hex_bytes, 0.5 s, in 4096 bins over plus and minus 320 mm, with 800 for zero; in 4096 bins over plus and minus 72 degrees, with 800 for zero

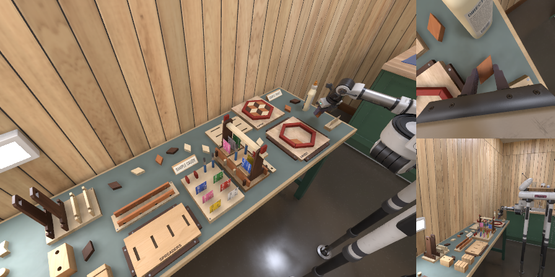R 613 750 909, -8 94 33, 97 0 25, 33. Base. Camera 809, -3 72 69, 100 4 0

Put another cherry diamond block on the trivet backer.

7F47817988507FF726CA6800800800
